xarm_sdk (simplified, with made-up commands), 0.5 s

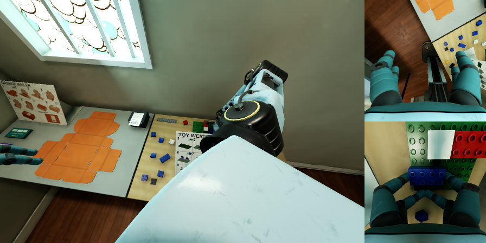R 187 -557 808, 2 1 -100, 50 -86 1, 56, tips 19 -33 130, 19 39 131, -19 5 124, -19 -6 124. L 457 152 1267, 0 0 -100, 0 -100 0, 112, tips 19 66 131, 19 -66 131, -19 -66 131, -19 66 131. Base. Head -52 54. Camera 98 -59 1563, 36 -46 -81, -79 -62 0
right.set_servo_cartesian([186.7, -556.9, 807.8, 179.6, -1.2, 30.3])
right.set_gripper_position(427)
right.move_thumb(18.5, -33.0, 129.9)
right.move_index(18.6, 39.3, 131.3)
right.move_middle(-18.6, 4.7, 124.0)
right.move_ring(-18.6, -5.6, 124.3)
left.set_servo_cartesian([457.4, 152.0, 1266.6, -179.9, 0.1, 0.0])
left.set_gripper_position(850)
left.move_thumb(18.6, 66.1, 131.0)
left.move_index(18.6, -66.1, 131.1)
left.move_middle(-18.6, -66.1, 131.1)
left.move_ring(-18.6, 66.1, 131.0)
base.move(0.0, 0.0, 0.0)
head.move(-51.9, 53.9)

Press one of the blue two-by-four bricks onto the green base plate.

right.set_servo_cartesian([186.5, -555.2, 790.2, 179.3, -1.5, 30.3])
right.set_gripper_position(314)
right.move_thumb(18.5, 1.7, 117.6)
right.move_index(18.6, -16.2, 105.9)
right.move_middle(-18.6, -13.5, 112.1)
right.move_ring(-18.6, 12.2, 112.6)
left.set_servo_cartesian([457.5, 154.1, 1266.2, -180.0, 0.1, 0.0])
head.move(-51.8, 53.9)
